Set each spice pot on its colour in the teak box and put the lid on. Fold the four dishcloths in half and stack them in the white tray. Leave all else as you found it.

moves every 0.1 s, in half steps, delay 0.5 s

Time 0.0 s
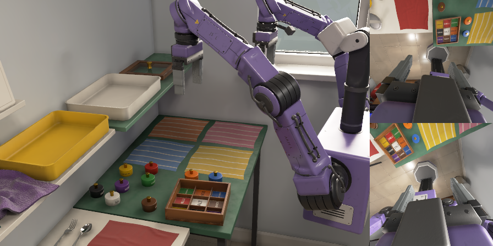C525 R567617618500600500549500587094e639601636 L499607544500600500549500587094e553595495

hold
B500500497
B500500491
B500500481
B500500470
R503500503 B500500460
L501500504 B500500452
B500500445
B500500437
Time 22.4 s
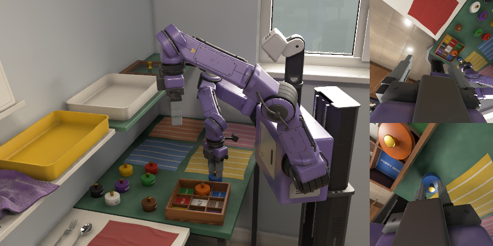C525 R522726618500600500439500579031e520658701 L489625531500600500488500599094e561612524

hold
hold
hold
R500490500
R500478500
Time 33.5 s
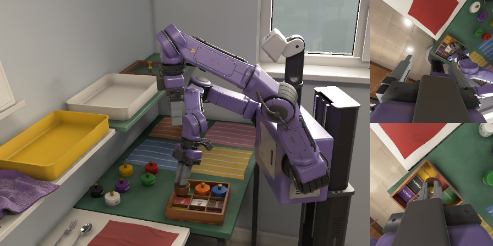C525 R491707574475594476430500571014e508654671 L489625531500600500488500599094e561612524

R563510501500494498500e503488490
R548518500500496500500e501496488
R534522500500496500500
R520524498
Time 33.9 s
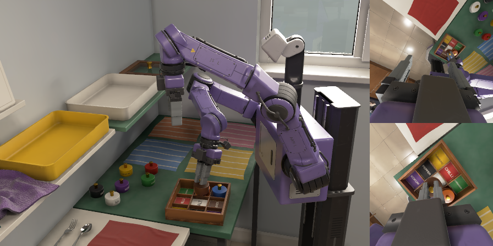C525 R506707574476594475426499567014e509650671 L489625531500600500488500599094e561613524

R510520499
R504514500
hold
hold
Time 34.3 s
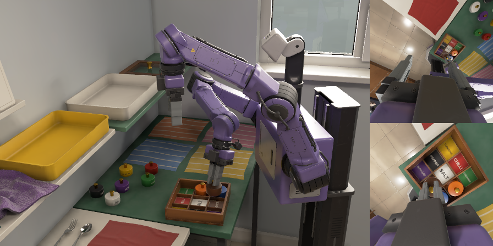C525 R517709574478594474423500564014e510648669 L489625531500600500488500599094e561612524

hold
R500500500
R500504500
R500510500
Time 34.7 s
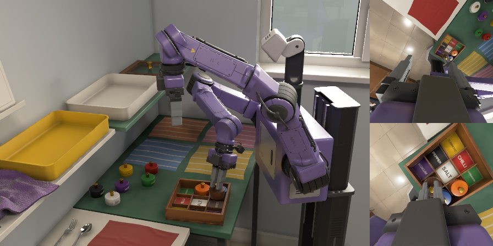C525 R520712574478594473422500563014e509649668 L489625531500600500488500599094e561613524

R500512500
R500514500
R500514500
R500514500
R500514500
R500514500
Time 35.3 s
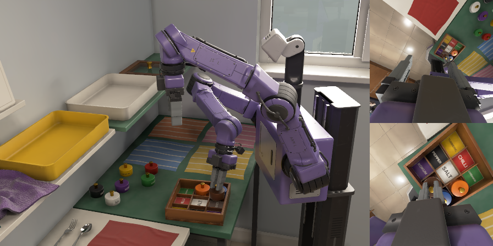C525 R520714574478594473422500563014e509649668 L489625531500600500488500599094e561613524

R500514500
R500514500e494514499
R500514500
R500514500
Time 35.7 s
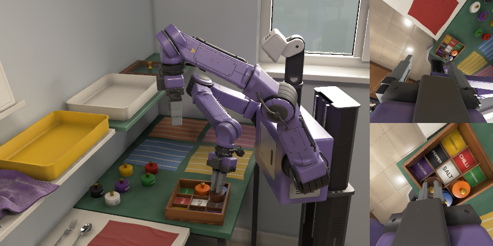C525 R520716574478594473422500563014e509650668 L489625531500600500488500599094e561613524

R500514500
R500514500
R500514500
R500514500
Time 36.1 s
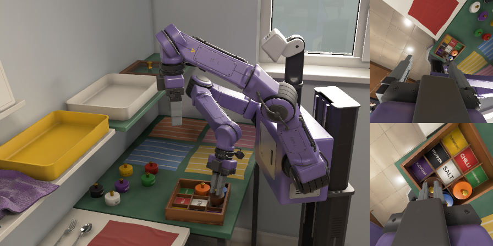C525 R520718574478594473422500563014e508651667 L489625531500600500488500599094e561613524

R500514500
R500514500
R500510502
R500500500
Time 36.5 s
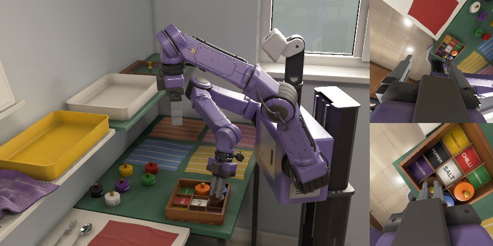C525 R520721573478594473422500563014e507653667 L489625531500600500488500599094e561612524

hold
hold
hold
hold
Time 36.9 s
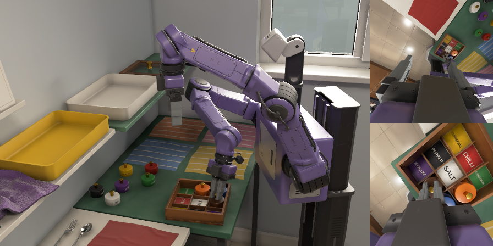C525 R520723573478594473422500563014e507654666 L489625531500600500488500599094e561612524

hold
R502500502500500500511
hold
hold
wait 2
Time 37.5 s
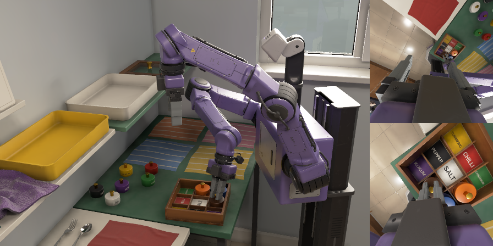C525 R520723573478594473422500563014e507654666 L489625531500600500488500599094e561612524

hold
R500488500
R498476500
R494460503500502500500
R487452508500504500500
R468452522498508500500e511490539
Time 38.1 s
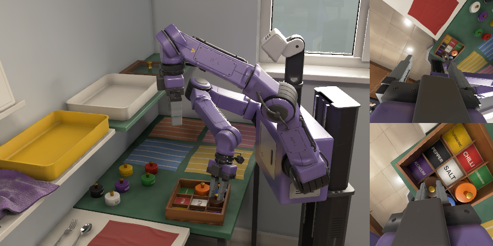C525 R520723574478594473422500563025e507654666 L489625531500600500488500599094e561612524

R446462537496512502503
R424478552496516502500
R410492559497520504500
R405500564497522504500e515524573
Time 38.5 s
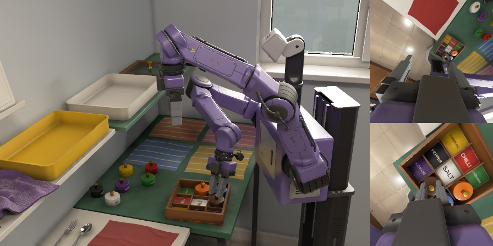C525 R520720574478594473422500563025e508652667 L489625531500600500488500599094e561612524

R403502564495522507500e516528569
R403502564495522507500e518528564
R403502564495522507500e519526558
R403504566497522506500e518526550
